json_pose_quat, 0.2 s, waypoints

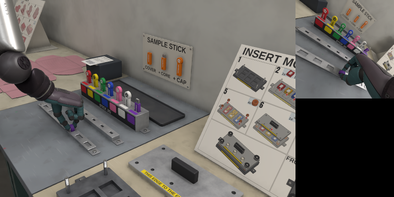R 433 -36 25, 5 -1 -100, 100 -7 5, 0, tips 15 37 124, 16 57 125, 6 43 72, -10 40 64, -21 39 58. Base. Camera 145 -735 447, 58 70 -42, 78 -63 1
{"arm": {"position": [0.433, -0.036, 0.025], "rotation": [0.017, 0.732, 0.681, 0.015], "gripper": 0.000, "thumb": [0.015, 0.037, 0.124], "index": [0.016, 0.057, 0.125], "middle": [0.006, 0.043, 0.072], "ring": [-0.010, 0.040, 0.064], "little": [-0.021, 0.039, 0.058]}, "base": [0.000, 0.000, 0.000]}

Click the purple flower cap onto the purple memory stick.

{"arm": {"position": [0.448, -0.044, 0.048], "rotation": [0.018, 0.726, 0.687, 0.017], "thumb": [0.016, 0.048, 0.120], "index": [0.018, 0.047, 0.121], "middle": [0.006, 0.044, 0.067], "ring": [-0.010, 0.040, 0.060], "little": [-0.020, 0.040, 0.054]}, "base": [0.000, -0.001, 0.000]}
